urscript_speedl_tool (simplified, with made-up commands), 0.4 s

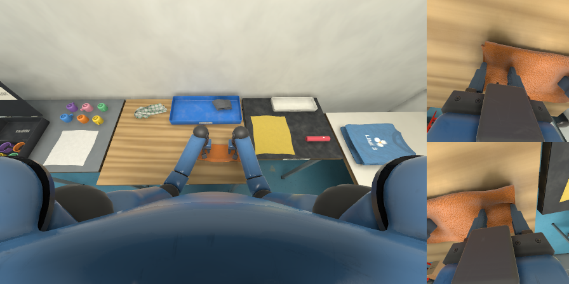R 133 823 354, 0 100 0, 100 0 -4, 54. L -59 823 361, 1 100 1, 100 -1 -4, 48. Base. Head 0 63. Camera 1624, 0 89 46, 100 0 0

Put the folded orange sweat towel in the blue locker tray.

right: speedl(in_tool([-0.001, -0.036, 0.000, 0.00, 0.00, 0.00]), a=5)
right: rq_move(161)
left: speedl(in_tool([-0.001, 0.036, 0.000, 0.02, 0.00, 0.00]), a=5)
left: rq_move(225)
set_base([0.000, 0.000, 0.000])
set_head([0.00, 0.00])
